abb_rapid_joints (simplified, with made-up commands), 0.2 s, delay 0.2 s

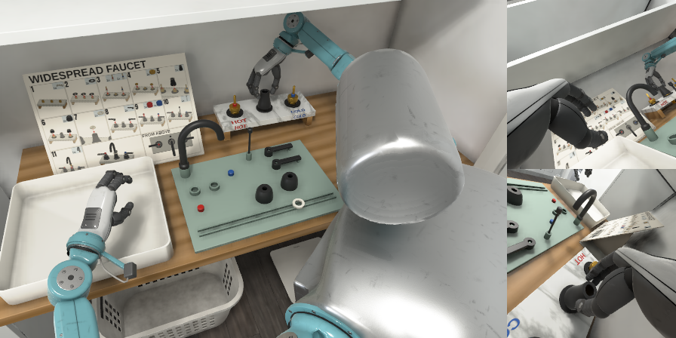R joints 94 49 -52 39 97 -94 -69, 599 -455 124, 0 1 -100, 51 86 1, 38, tips 15 20 124, 21 73 126, 4 74 126. L joints 48 42 -34 98 126 -29 -57, 588 109 148, 35 -78 -52, -37 39 -84, 40, tips 15 -19 124, 21 -75 125, 4 -74 125. Torso joints 230. Base. Camera 81 375 709, 40 -60 -69, -82 -57 2
T_ROB_R: MoveAbsJ [93.9,49.3,-52.3,38.9,97.3,-93.9,-69.3], v10, fine, tool0;
T_ROB_R: g_MoveTo 38.5;
T_ROB_R: Set_thumb [15.1,20.0,124.1];
T_ROB_R: Set_index [20.8,73.3,125.7];
T_ROB_R: Set_middle [4.1,73.7,125.7];
T_ROB_L: MoveAbsJ [48.4,42.4,-33.9,98.4,125.7,-29.2,-56.9], v10, fine, tool0;
T_ROB_L: g_MoveTo 40.2;
T_ROB_L: Set_thumb [15.0,-19.2,124.5];
T_ROB_L: Set_index [21.1,-74.6,125.2];
T_ROB_L: Set_middle [4.3,-74.3,125.1];
Set_torso [229.6];
Set_base [0.0,0.0,0.0];

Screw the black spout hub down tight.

T_ROB_R: MoveAbsJ [94.7,48.5,-52.7,36.9,96.8,-95.1,-71.5], v40, fine, tool0;
T_ROB_R: g_MoveTo 36.9;
T_ROB_R: Set_thumb [15.0,21.4,124.6];
T_ROB_R: Set_index [20.8,71.4,125.7];
T_ROB_R: Set_middle [4.1,71.7,125.6];
T_ROB_L: MoveAbsJ [48.4,42.4,-33.9,98.3,125.8,-29.2,-57.0], v10, fine, tool0;
T_ROB_L: g_MoveTo 40.4;
T_ROB_L: Set_thumb [14.5,-18.7,124.2];
T_ROB_L: Set_index [21.1,-74.7,125.2];
T_ROB_L: Set_middle [4.3,-74.7,125.1];
Set_base [-0.1,0.0,0.0];
